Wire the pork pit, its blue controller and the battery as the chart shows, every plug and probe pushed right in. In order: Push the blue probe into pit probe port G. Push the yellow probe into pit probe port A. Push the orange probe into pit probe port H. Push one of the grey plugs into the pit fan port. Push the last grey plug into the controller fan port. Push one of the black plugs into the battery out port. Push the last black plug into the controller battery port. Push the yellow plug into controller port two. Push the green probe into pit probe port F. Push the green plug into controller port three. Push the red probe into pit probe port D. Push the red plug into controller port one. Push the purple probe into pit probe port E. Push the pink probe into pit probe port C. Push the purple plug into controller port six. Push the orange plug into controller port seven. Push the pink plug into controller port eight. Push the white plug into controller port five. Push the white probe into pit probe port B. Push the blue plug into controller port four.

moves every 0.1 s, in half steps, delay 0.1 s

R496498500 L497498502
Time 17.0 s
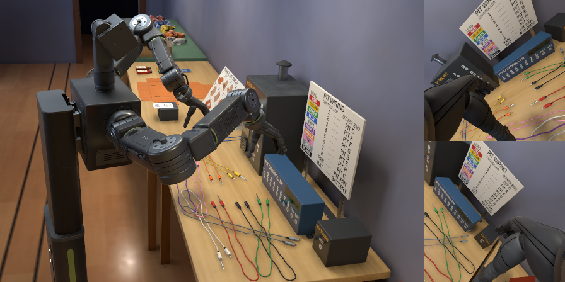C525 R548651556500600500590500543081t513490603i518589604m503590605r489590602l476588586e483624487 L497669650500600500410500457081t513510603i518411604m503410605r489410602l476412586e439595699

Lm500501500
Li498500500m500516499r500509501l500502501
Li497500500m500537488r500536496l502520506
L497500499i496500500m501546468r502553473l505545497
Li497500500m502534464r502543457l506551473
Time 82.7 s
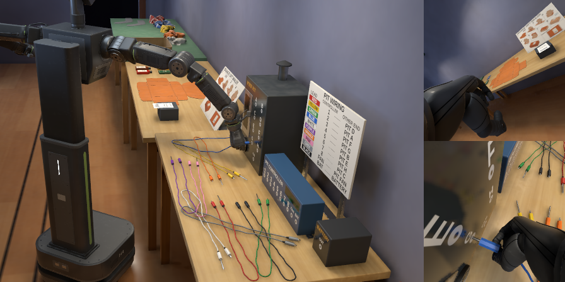C525 R551730730529572563513562423000t509542588i517536588m506538552r491536547l482535543e477640739 L285689878525594524431535437013t514479591i514442591m505463562r491466556l482467550e233623793

hold
hold
R509492504
hold
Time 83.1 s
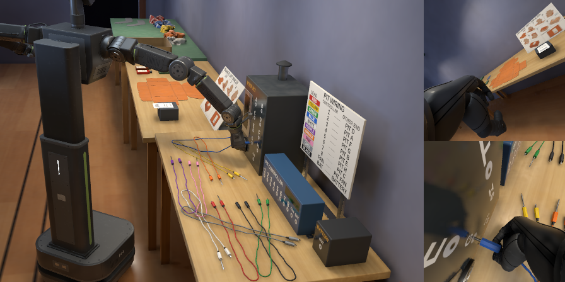C525 R551729731528566569513569429000t509542587i517536589m506539552r491537547l482535543e476643739 L285689878525594524431535437013t514479591i514442591m505463562r491466556l482467550e233623793

R501500502t508510493
R503496501t506504496i501496495m500498503r500500501l500499501
R505492501t505492502i499509501m500497505r500497503l501498503
Rt503484504i498518503m500499507r500499505l501498506
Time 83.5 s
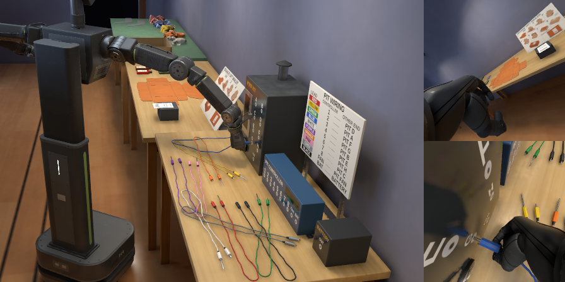C525 R551730731528566569513569429000t509542587i517536588m506538552r491536547l482535544e476642739 L285689878525594524431535437013t514479591i514442591m505463562r491466556l482467550e233623793

Rt503482504i497517503m500499509r500498507
R498486501499498498500t505484503m499499508r500499507
R490484499t506490500m499499506r500499506
R485482498501496497500t506495498i500501500m499500504l500500501
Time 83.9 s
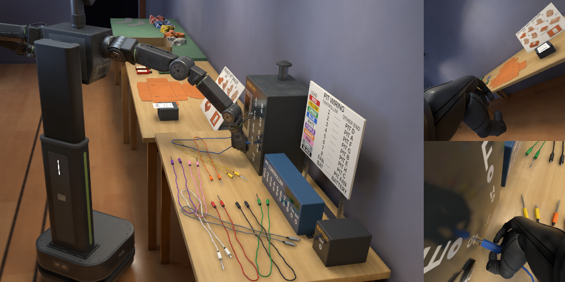C525 R551728730528566569513569429011t512522592i515554591m505537562r492533555l482533549e476640738 L285689878525594524431535437013t514479591i514442591m505463562r491466556l482467550e233623793

R482484497501496497500t502502499
R483486499501496497500t499504499
Rt498504500
R495494499m501500499r500500499
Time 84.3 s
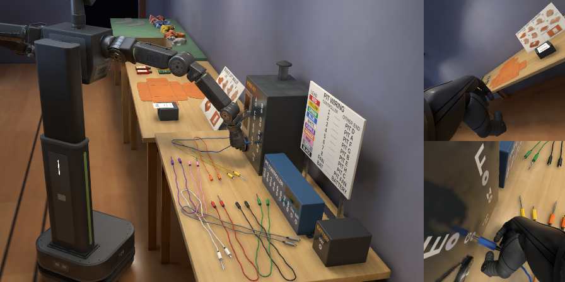C525 R549726730528566570516569429011t515523590i515555592m505537565r492533557l482533550e476635736 L285689878525594524431535437013t514479591i514442591m505463562r491466556l482467550e233623793

Ri500497500m501500498r500500498
Rt500504500i500495500
hold
Rt500504500i501495500
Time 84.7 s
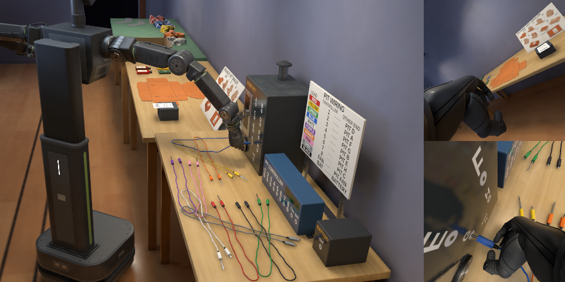C525 R549726730528566570516569429006t514526591i515552592m506537563r492533556l482533550e476635736 L285689878525594524431535437013t514479591i514442591m505463562r491466556l482467550e233623793

Ri500500499
Rt500502500i500501500
Rt500498499i500499499
Rt500502498i501493498m500500498r500501499l500500499
Rt501505497i502491496m500500497r500500497l500500498
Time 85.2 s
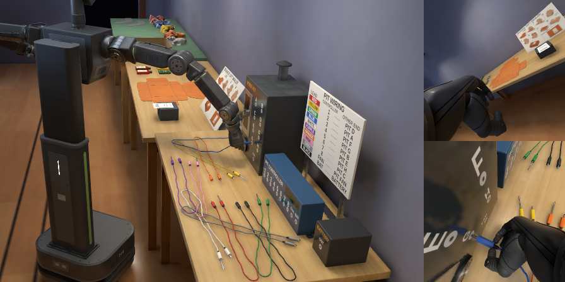C525 R549726730528566570516569429003t514528590i515550591m506537562r492534555l482533550e476635736 L285689878525594524431535437013t514479591i514442591m505463562r491466556l482467550e233623793

Rt501506497i502491496l501500498
Rm500500497r500500498l501500498
Rt501507496i501491495r500500498l501500498
Rt501509496i501490494m500500497r500500498l500500498
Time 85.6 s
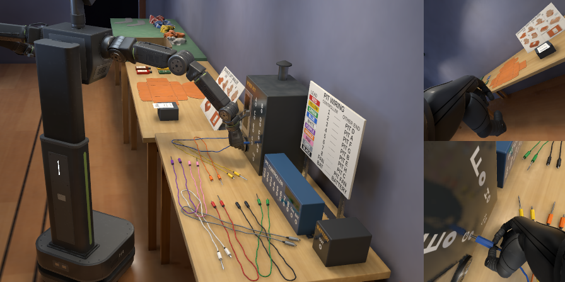C525 R548726729528566570516569429001t515529589i516548591m506537558r492534552l483533547e476635736 L285689878525594524431535437013t514479591i514442591m505463562r491466556l482467550e233623793

Rt501510495i502489493r500500498l500500498
Ri502488493m500500497r500500498l500500498
Rt502512494i503487492r500500498
Rt501513493i502486491m500500498r500500498l500501498
